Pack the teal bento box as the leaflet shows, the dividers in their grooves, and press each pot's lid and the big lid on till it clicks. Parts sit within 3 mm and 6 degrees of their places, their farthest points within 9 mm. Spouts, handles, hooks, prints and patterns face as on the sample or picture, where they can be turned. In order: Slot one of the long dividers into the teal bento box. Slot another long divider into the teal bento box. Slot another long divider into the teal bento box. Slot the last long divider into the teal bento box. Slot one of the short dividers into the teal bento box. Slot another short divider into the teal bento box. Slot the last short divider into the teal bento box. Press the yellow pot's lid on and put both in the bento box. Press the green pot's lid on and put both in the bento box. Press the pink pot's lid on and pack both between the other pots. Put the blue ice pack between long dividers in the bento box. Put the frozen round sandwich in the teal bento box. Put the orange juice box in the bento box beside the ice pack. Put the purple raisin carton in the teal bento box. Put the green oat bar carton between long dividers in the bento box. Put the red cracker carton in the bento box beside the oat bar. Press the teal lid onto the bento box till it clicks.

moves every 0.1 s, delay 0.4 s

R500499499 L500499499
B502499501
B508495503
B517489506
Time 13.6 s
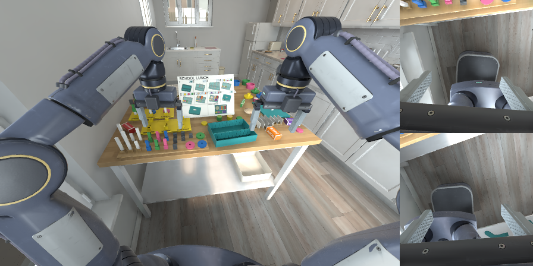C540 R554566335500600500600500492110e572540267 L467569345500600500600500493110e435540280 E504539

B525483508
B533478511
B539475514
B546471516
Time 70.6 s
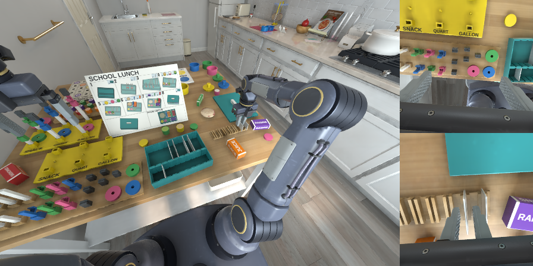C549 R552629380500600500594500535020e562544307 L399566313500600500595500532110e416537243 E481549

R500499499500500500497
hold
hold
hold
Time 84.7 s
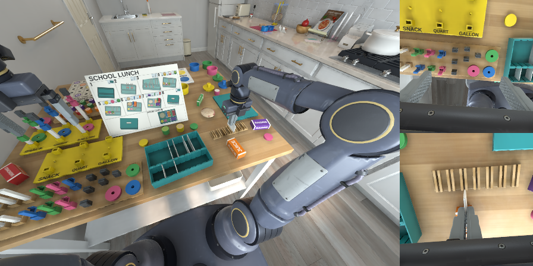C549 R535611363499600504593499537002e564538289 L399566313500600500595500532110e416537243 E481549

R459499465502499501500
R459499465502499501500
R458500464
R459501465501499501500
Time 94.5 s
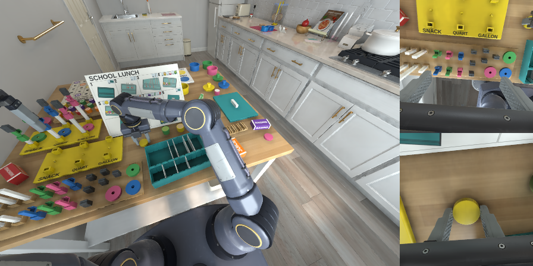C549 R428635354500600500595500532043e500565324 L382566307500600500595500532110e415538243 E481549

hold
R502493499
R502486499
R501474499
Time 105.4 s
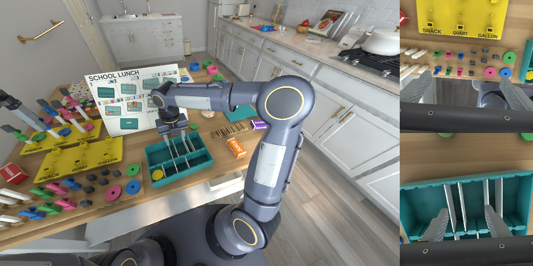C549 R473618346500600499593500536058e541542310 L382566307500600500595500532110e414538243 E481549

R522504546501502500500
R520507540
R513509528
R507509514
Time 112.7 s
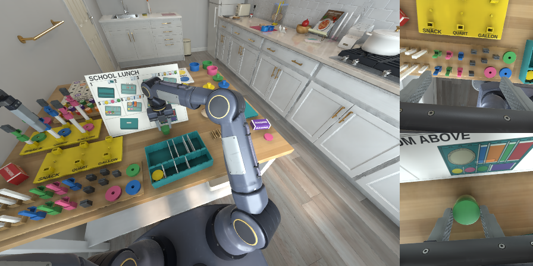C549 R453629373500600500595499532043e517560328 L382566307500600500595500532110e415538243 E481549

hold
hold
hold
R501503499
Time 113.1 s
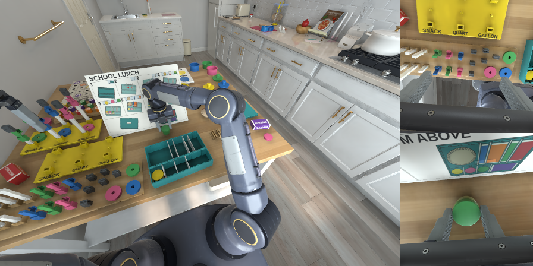C549 R453631373500600501595500532044e517560329 L382566307500600500595500532110e414538243 E481549

R501495499
R501479499
R502462498
R504457494
R506463488
R513472474500499500500
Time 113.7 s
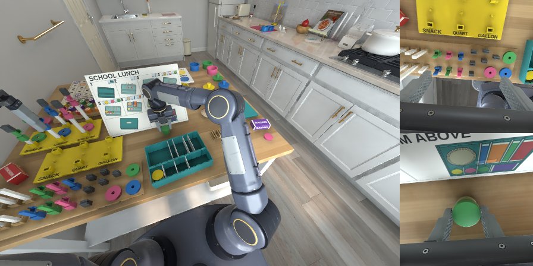C549 R453631373500600501595500532043e517561329 L382566307500600500595500532110e414538243 E481549

R520483461500498500500
R525490453500498500500
R526496451499498500500e536479477
R526499448499497500500
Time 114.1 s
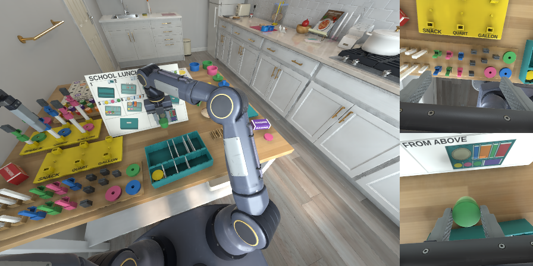C549 R454615371500600501595500532043e518556325 L382566307500600500595500532110e415538243 E481549

R526500448499497500500
R526500448499497500500
R526501450
R523503454500498500500
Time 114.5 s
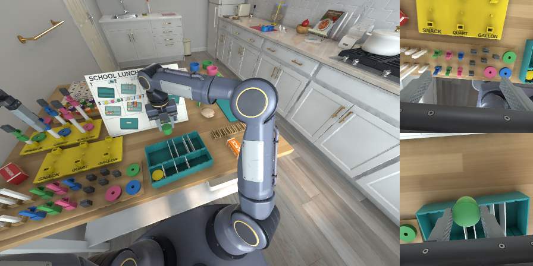C549 R462611355500600501594500534043e532545315 L382566307500600500595500532110e414538243 E481549

R520506460
R514508473
R507508486
R503506494
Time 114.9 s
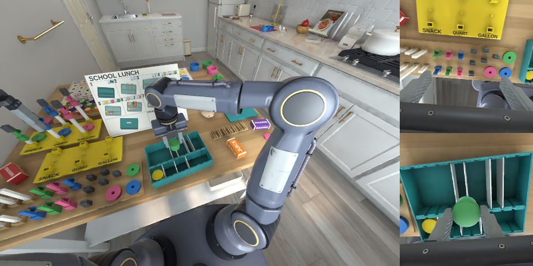C549 R474611331500600500592500538043e545539302 L382566307500600500595500532110e414538243 E481549

hold
hold
hold
R501505499500499500500
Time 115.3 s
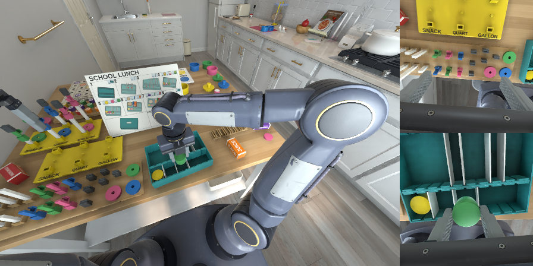C549 R480614319500600500592500539043e552537295 L382566307500600500595500532110e414538243 E481549

R501511498
R501517498
R501520498
R501518499
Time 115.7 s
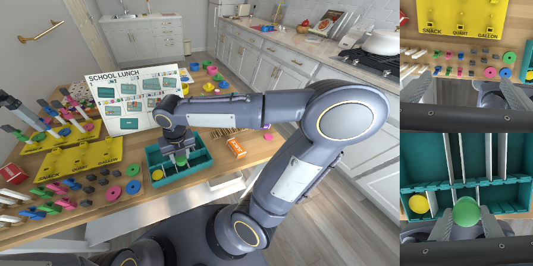C549 R480615319500600500592500539043e552537295 L382566307500600500595500532110e414538243 E481549

R501512499500500500510
R501506499500500500507
hold
hold
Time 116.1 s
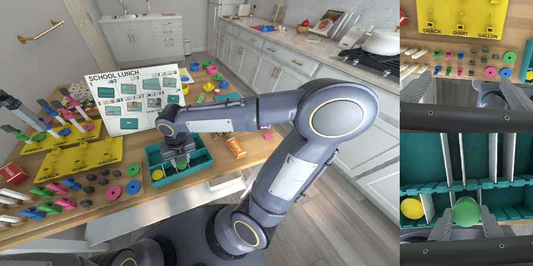C549 R480623318500600500592500540043e551537297 L382566307500600500595500532110e414538243 E481549

hold
hold
hold
hold
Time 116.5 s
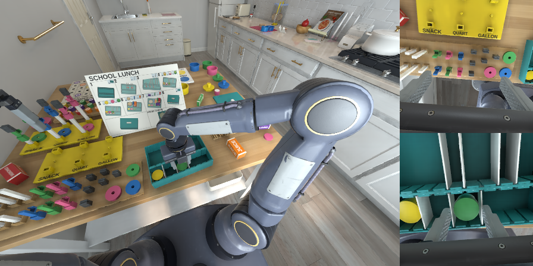C549 R480625318500600500592500540050e550538298 L382566307500600500595500532110e414538243 E481549

R501497499500500500495
R502495498
R502495498500500500495
R501498498
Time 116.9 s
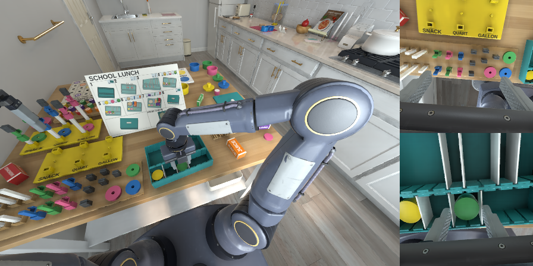C549 R480625318500600500592500540050e550538298 L382566307500600500595500532110e414538243 E481549

R500503499
R500506499500500500495
R501508499
R501508499
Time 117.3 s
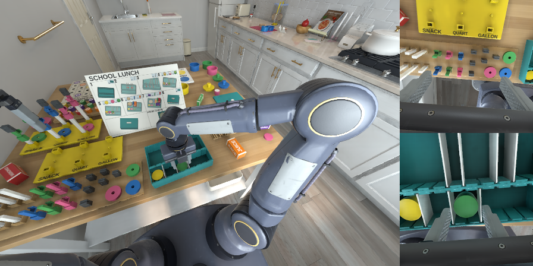C549 R480624318500600500592500540048e550538297 L382566307500600500595500532110e414538243 E481549

R502509500
R501510500500500500495
R501511501
R501510502500500499495
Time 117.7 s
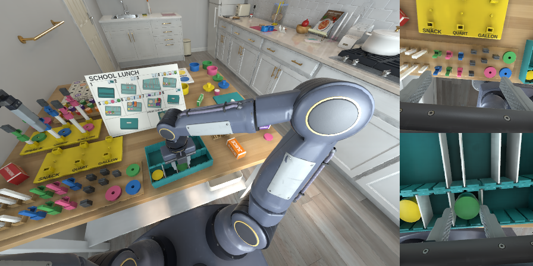C549 R480625318500600500592500540045e550538298 L382566307500600500595500532110e414538243 E481549

R500510503
R500511504500500500495
hold
R500510504500500500495
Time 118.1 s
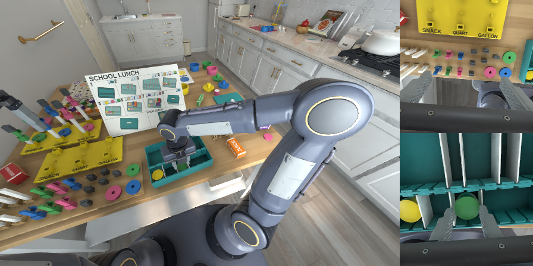C549 R480626318499600500592500540040e550538298 L381566308500600500595500532110e414538244 E481549

R500509504
R500506504501500500495
R500501504
R501496503501501500495
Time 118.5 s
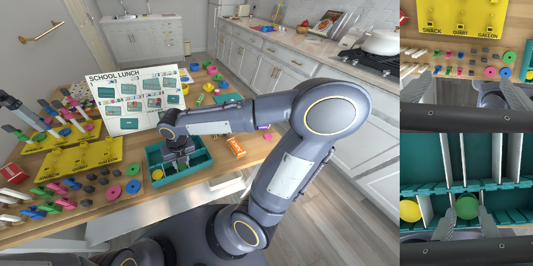C549 R479625319500600500591500540035e549538299 L381566308500600500595500532110e414538244 E481549

R501493502
R500491500500500500495
hold
R501498499500500500495
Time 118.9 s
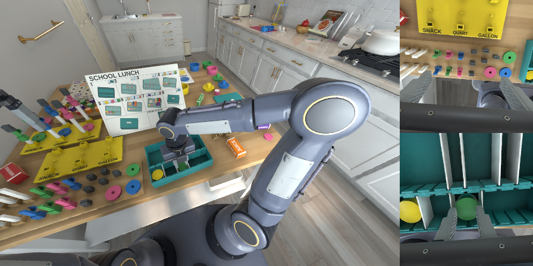C549 R480625319500600500591500540025e549538298 L382566307500600500595500532110e414538243 E481549

hold
R501500499500500500494
hold
hold
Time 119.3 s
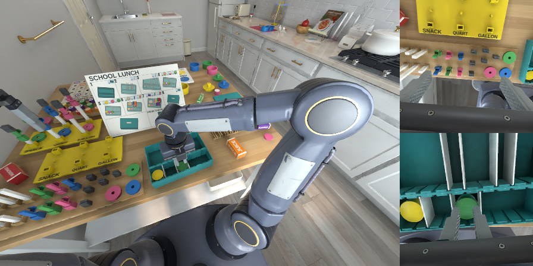C549 R479623319501600500592500540016e550538298 L382566307500600500595500532110e414538243 E481549

hold
R501500499
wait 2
R502503497
R503507495
R503510496
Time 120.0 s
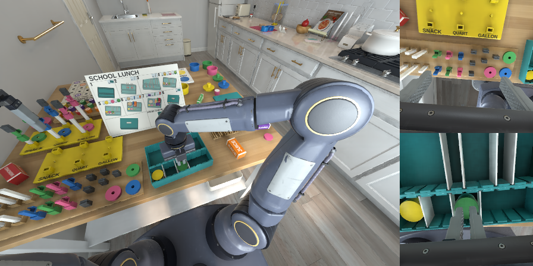C549 R480623319501600500592500540009e550538298 L382566307500600500595500532110e414538243 E481549

R501510498
R501509499
R501506499
R500502501
R499502502
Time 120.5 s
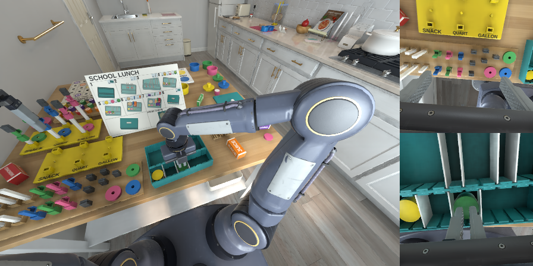C549 R480626318501600500592500540009e550538298 L382566307500600500595500532110e414538243 E481549

R499502503
R499502504501500501500
R499502503
hold
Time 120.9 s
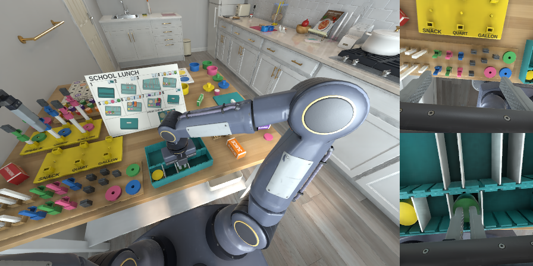C549 R480628318501600500592500540009e549538299 L382566307500600500595500532110e414538243 E481549

R500500501
R500498501
R500493501
R500488500
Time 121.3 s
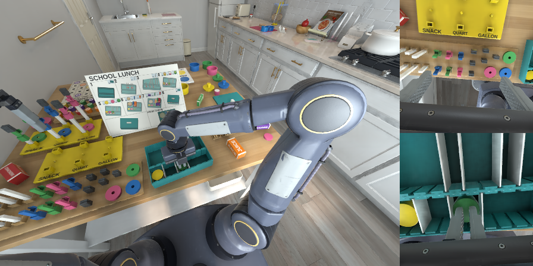C549 R480628319500600499592500540009e548538299 L382566307500600500595500532110e414538243 E481549

R501488499
R501491499
hold
hold
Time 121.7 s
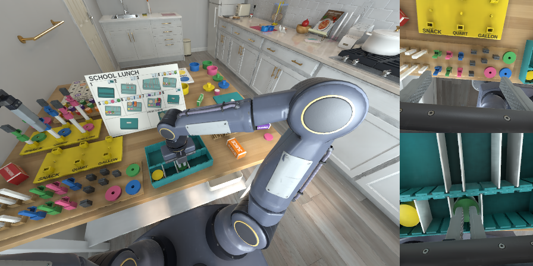C549 R480626319500600500592500540009e549538299 L382566307500600500595500532110e414538243 E481549

hold
R504495500500500500540
R509490502500500500540
R521489508500500500540
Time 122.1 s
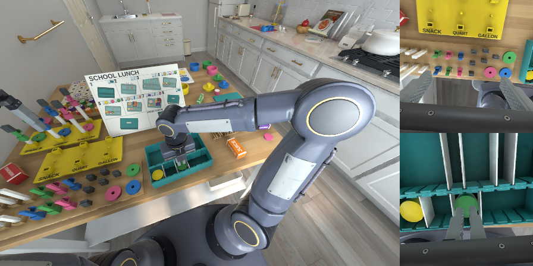C549 R480623319500600500592500540009e550538297 L382566307500600500595500532110e414538243 E481549

R534491513500500500540
R545494517500501500528
R550496520
R553499521500501500500
R552500521500501500500
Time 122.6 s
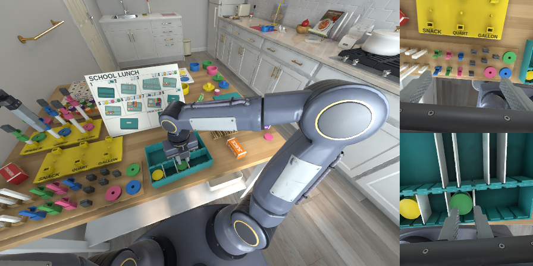C549 R484620321500600500592500540030e554537295 L382566307500600500595500532110e414538243 E481549

R553500521500502499500
R552499520
R552499521500501499500
R552500520500501500500
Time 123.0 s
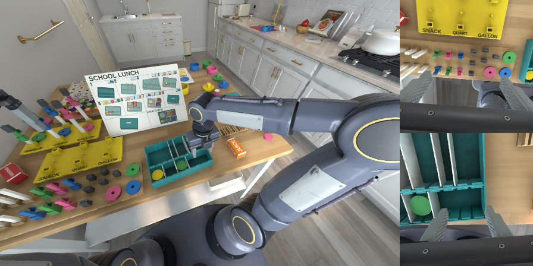C549 R501618328500600500592500539058e564537284 L382566307500600500595500532110e414538243 E481549

R552500521501502500500
R552499521
R553499521500501499500
R552500520500502499500
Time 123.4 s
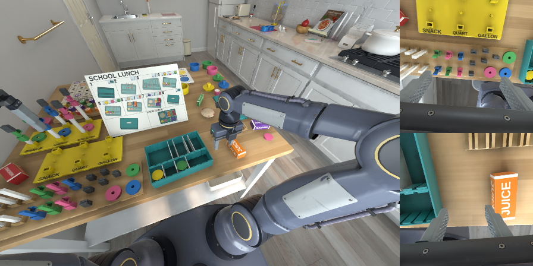C549 R523618337500600500593500537058e568538276 L382566307500600500595500532110e414538243 E481549

R552500521
R552500521
R552500521500501500500
R550501520500502500500
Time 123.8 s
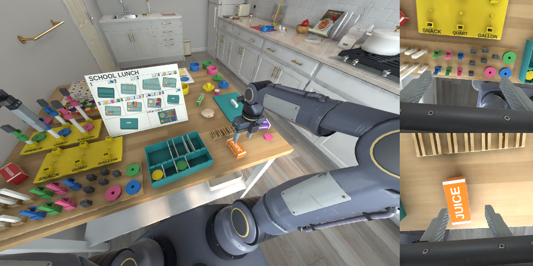C549 R548618347499600500594501535058e568537275 L381566307500600500595500532110e414538243 E481549

R547504519
R540507516
R526509510
R514509504
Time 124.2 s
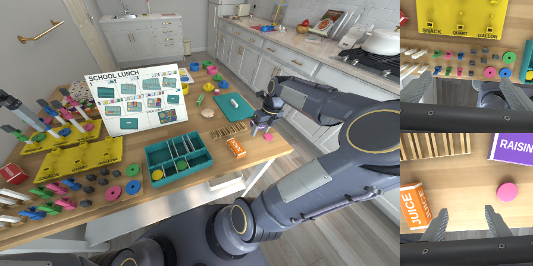C549 R570619356500600499594501533058e566538282 L381566307500600500595500532110e414538243 E481549

R505505501
hold
hold
hold
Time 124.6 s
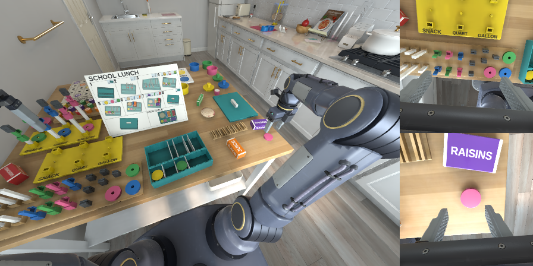C549 R586622363500600499595501532058e566540291 L381566307500600500595500532110e414538243 E481549

hold
hold
R498499499
hold
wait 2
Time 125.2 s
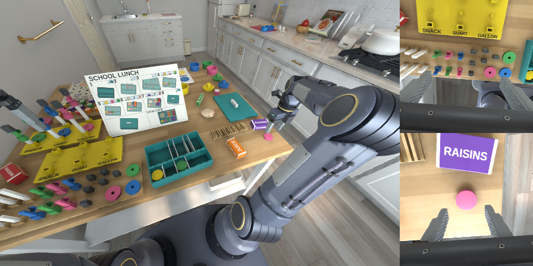C549 R588623364500600500595500532058e566540292 L382566307500600500595500532110e414538243 E481549

R500505500
R501512500
R501521500501500500500
R501527500
R500524499
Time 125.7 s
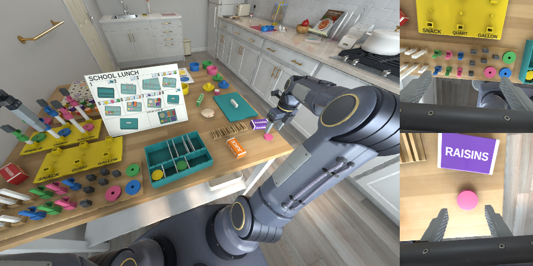C549 R587623364500600500595500532058e566540292 L382566307500600500595500532110e414538243 E481549

R500515499
R500506499
hold
hold
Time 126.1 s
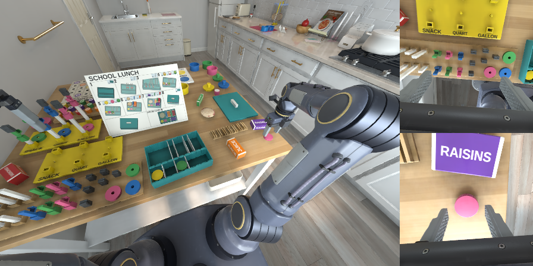C549 R588629364500600500595500532058e567541295 L382566307500600500595500532110e414538243 E481549

R500499499500501500495
hold
R500499499500500500495
hold
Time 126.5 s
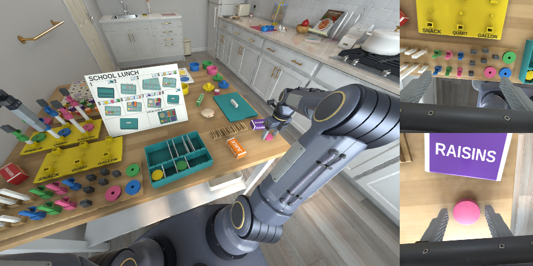C549 R588635364500600501595500532058e567542297 L382566307500600500595500532110e414538243 E481549

R500499499500500500495
hold
hold
hold
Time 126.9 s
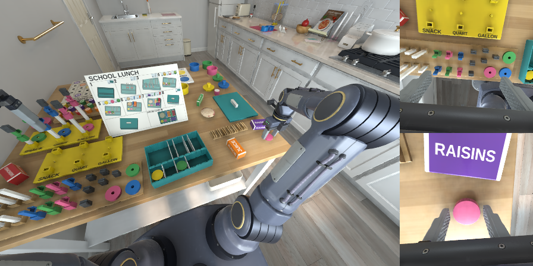C549 R588635364500600500595500532053e567542297 L382566307500600500595500532110e414538243 E481549

R500500499500500500495
hold
R500500499500500500495
hold
R500500499500500500495
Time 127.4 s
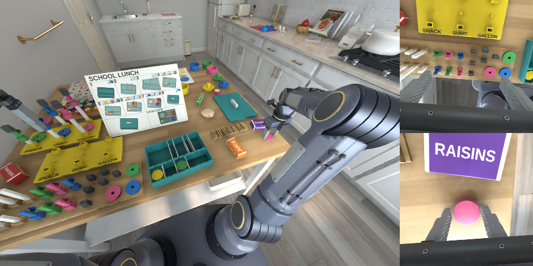C549 R588635364500600500595500532044e567542297 L382566307500600500595500532110e414538243 E481549

hold
R500500499500500500504
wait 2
R500493499
R500485499
R500471500
R500460500
R500449499
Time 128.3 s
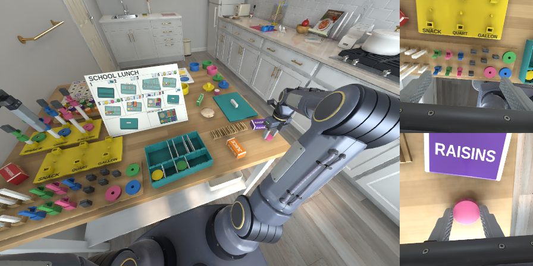C549 R588635364500600500595500532043e567542297 L382566307500600500595500532110e414538243 E481549

R500445499
R500443499
R500444499
R501447499
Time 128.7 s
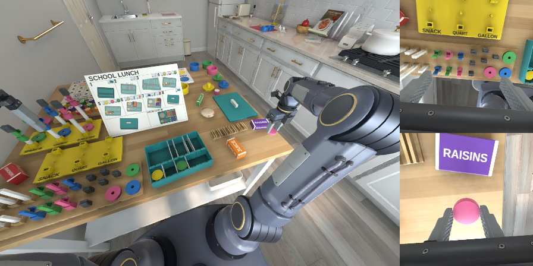C549 R588622364500600500595500532043e566540293 L382566307500600500595500532110e414538243 E481549

R500453500
R500467500
R500480499
R500491499
